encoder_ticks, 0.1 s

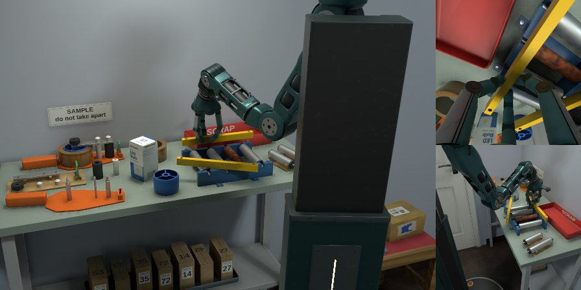R joints -50 21 97 -18 -82 -154, 403 333 93, 0 0 -100, -93 -36 0, 19, tips 0 -16 155, 17 10 155, -16 9 155. Torso joints 824. Base. Camera -1199 275 743, 92 1 -39, 2 -100 1
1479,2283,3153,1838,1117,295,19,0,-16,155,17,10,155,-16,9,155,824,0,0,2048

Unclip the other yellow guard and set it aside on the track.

1458,2297,3172,1859,1093,261,4,0,7,144,9,5,151,-2,1,148,823,0,0,2048
